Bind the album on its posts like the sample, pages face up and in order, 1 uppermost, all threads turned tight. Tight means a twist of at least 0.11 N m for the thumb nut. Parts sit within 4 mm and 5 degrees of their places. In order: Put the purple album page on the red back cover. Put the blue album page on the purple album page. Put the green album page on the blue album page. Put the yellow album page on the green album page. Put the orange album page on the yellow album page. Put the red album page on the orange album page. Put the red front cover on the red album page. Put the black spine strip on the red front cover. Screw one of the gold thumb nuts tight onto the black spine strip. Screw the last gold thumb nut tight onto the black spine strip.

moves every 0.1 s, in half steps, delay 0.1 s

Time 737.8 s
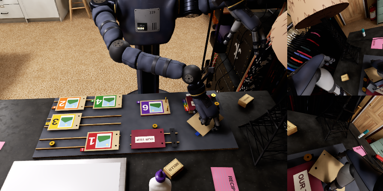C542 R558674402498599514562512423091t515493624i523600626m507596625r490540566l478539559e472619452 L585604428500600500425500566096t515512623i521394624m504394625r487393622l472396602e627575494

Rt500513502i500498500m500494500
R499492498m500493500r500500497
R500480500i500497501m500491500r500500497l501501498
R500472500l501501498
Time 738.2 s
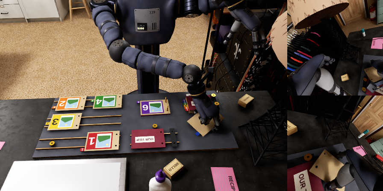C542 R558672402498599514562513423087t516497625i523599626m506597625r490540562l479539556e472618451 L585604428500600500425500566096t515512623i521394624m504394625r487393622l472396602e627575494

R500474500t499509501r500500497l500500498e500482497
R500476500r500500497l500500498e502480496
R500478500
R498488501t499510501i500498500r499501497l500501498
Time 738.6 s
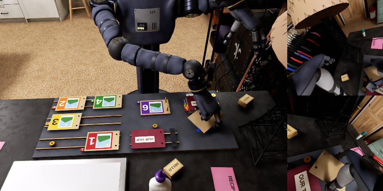C542 R558667402498599514562513423087t515496625i523599627m506597625r491540559l479540554e472615451 L585604428500600500425500566096t515512623i521394624m504394625r487393622l472396602e627575494

R500494500
hold
Rr500501499l500501499
hold
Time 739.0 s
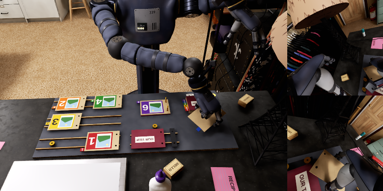C542 R558666402498599515562513423086t515496625i523598626m506597625r490541557l478541552e472614451 L585604428500600500425500566096t515512623i521394624m504394625r487393622l472396602e627575494

hold
Rr500502499
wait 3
Li501500500r500508501l500501501
Li502500500m501500500r500538496l502520507
Li502500500m502500500r502563471l505552499
Lr502554450l507563471
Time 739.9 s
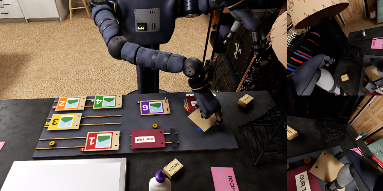C542 R558666402498599515562513423086t515496625i523598626m506597625r490543556l478542551e472614451 L585604428500600500425500566096t515512623i522395624m504394625r487406623l472400605e627575494

Lr503527451l505542452
Li501500500
Ll500500484
Ll501500498
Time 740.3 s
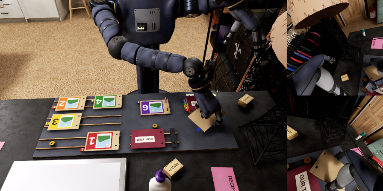C542 R558666402498599515562513423086t515496625i523598626m506597625r490543556l478542551e472614451 L585604428500600500425500566096t515512623i524395624m506394625r490460568l478461563e627575494

R496496501502502499500 Lt500492501i500511501m500508500r500500498l501500497
R491492502500504494500 Lt500488501i500515501m500512500
R486486502500508487500 Lt500488501i500514500m500512500
R479480503500512482500 Lt500488500i500511500m500512500l500500499
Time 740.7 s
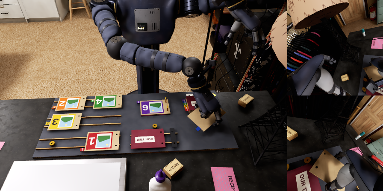C542 R557665402501599515561511422086t515496625i523598626m506597625r490543556l478542551e467614449 L585604428500600500425500566083t515503624i524407626m506403625r490460566l479461560e627575494

R474474504501516476500e430500486 L490502498t500487500i500512500m500512500
R470470505501520473500e423498487 L475506492500496500500t500487500i500513500m500512500e484478487
R467470507502520472500e423504492 L460510487500494500500t500488500i500511500m500512500e473468478
R465472506501520470500 L453510485500494500500t500490500i500505500m500510500e467468470
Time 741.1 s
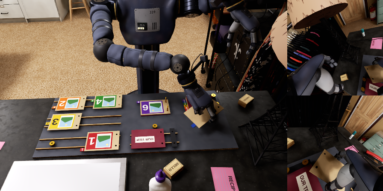C542 R552659403521597513551501414086t515496625i523598626m506597625r490543556l478542551e451615447 L582605427500600500424500565053t515488624i524422625m506417625r490460566l479461559e624571492

R468476506501520470500 L452512483501494502500t500497500i500503500m500505500e463466471
R471480506502520472500 L452512483501492502500t500498500i500501500m500503500e458468470
R473484505502520472500 L452510483500492500500t500498500i500503500m500502500e460476466
R474488506501520470500 L452512483500492500500t501489498i499506499m500506498r500500498l500499498e459478467
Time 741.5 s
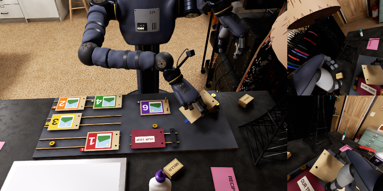C542 R546653404544589509536491407086t515496625i523598626m506597625r490543556l478542551e437620448 L571608423499600501421499561042t515482624i524426625m506425625r490460566l479461559e615564485

R474492506499520472500 L450514482501492502500t500497500i500501500m500502500r499500500l500499500e455472472
R475494508499520472500 L450512482500494503500t500501500i500498500m501499500r500500501l500500501e454474474
R477494507501522470500 L452510483498494501500e454482471
R478498505501522470500 L453512485500492500500e454490468
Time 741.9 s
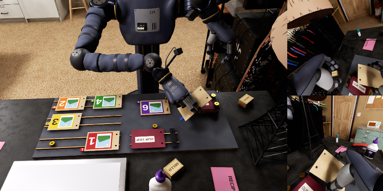C542 R541651405561579502521486403086t515496625i523598626m506597625r490543556l478542551e430627451 L562610419498600501418498557034t515477624i524428625m506428625r490460565l479461559e608560480

R478500505499520472500 L452514483500492500500i500499500m500499500
R478500505499520472500 L452514483501494502500
R480498507501520470500 L452512483501494502500
R480500507501520470500 L452512483500494500500
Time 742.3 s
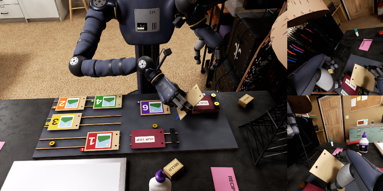C542 R537650406578561489499483401086t515496625i523598626m506597625r490543556l478542551e423644460 L550613415498600501414498552039t515480624i524426625m507426625r490460566l479461560e595559471

R480500507501520470500 L450512485498494501500
R480500507501520470500 L450512485500492503500
R481500508499520472500e503558547 L452512483501492502500e448500476
R481500508499520472500e510556549 L453512482500494500500
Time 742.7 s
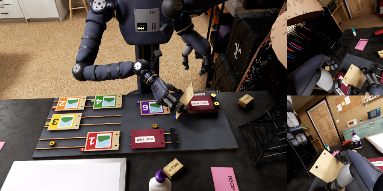C542 R533649406587545478483486402086t515496625i523598626m506597625r490543556l478542551e423655468 L540616412497600501412497547039t515480624i524426625m507426625r490460566l479461560e587559466

R481500508499522472500e516556552 L455516484500494500500
R482500507501522470500 L459522485500494500500
R484500506499520472500 L470528489498496501500
R485500504499516477500 L483530496498498501500
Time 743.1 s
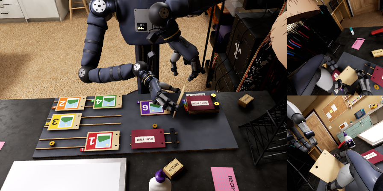C542 R528648408590523463463493407086t515496625i523598626m506597625r490543556l478542551e427669482 L529620408497600502410497543039t515480624i524426625m507426625r490460566l479461560e575562460

R488500505500512482500 L493524498
R493500504500510487500 L497512500
R496500501501506492500
R498498501
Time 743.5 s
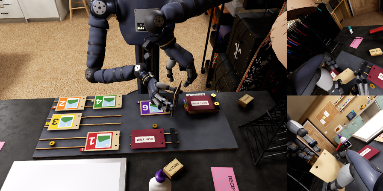C542 R526648408588513455455498411086t515496625i523598626m506597625r490543556l478542551e430674488 L527625407497600501409497542039t515480624i524426625m507426625r490460566l479461560e574563459

hold
hold
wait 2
L500512500500498497500t500496500i500505500m500505500
Rt501509502i499498501 L500526500
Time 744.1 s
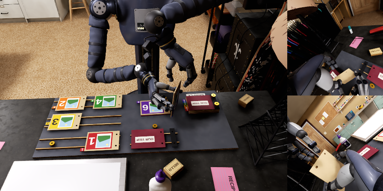C542 R525648408588512454454499411086t515496625i523598626m506597625r490543556l478542551e431675489 L527625407497600501409497542039t515480624i524426625m507426625r490460566l479461560e574563459

L498534501499498496500t500496500
L498536501498498494500t500496500i500505500m500505500
L497532500
L497526500497498497500t500497500i500505500m500505500
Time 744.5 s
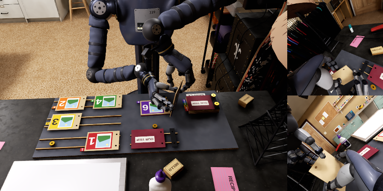C542 R525648408588512454454499411087t516496625i523598627m506597625r490543556l478542551e431674489 L527631407500600500409500541029t515475624i524432625m507431625r490460566l479461560e572566457

L498514501499498498500t500497500i500505500m500505500
Lt500496500i500505500m500505500
Rt499510501i500498500 Li500505500m500505500
Lt500496500i500505500m500505500
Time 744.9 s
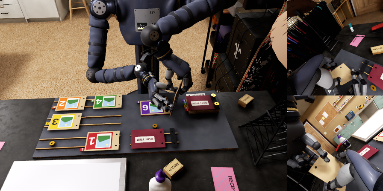C542 R525648408588512454454499411087t516496625i523598627m506596625r490543556l478542551e431674489 L527635407502600500408502540018t516471624i524439625m507438625r490460566l479461560e571568456

Lt499496500i500505500m500505500
Lt499496500i500505500m500505500
Lt500496500i500506500m500505500
Lt500496500i500506500m500505500
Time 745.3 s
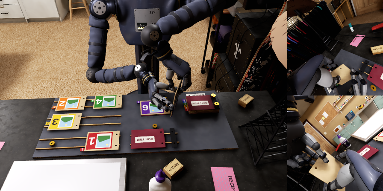C542 R525648408588512454454499411086t515495624i523597627m506595625r490543556l478542551e431674489 L527635407502600500408502540009t515467624i524444626m507443625r490460566l479461560e571568456

L500500500t500496500m500505500
Rt501508500i501501499m500498500 Lt500495500
Rm500498500 Lt500496499i499504499m500502499l500500499
Ri501502499 Lt501490496i498507497m499504497r500500498l500500498
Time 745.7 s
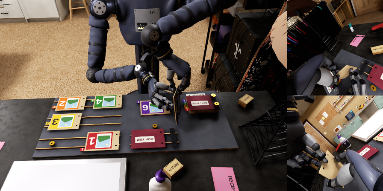C542 R525648408588512454454499411068t515507626i523592628m506588625r490543556l478542551e431674489 L527635407501600500408501540001t515464625i524448626m507449626r490460566l479461560e571568456

R493500504t500501500m500500501r500500501 Lt502484494i497510496m499507496r500500497l501500497
R478502511t500493500i501507498m500507501r500499502l501499503 Lt502483494
R460504521t500485499i501511497m500513500r500498505l501498507e460500521 Li497510496r500500497l501499497
R448504528499500498500t500484498i501512497m500514499r500497508l500498505e448498528 Lt501484494m499507496r500500497
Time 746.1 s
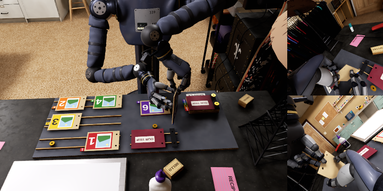C542 R522648410588512454454499411072t515505626i523592628m506591626r490543557l479541553e426675491 L527635407501600500408501540000t515462624i524449626m506449625r490460563l479461557e571568456

R450504527r500498507e449498530 Ll500500498
R460502521t500495499m500504500l500500502e460498524 Lr500500497l500500498
R475502514r500500502e476498515 Le497494503
Re490498506 Lr500500497l500499498
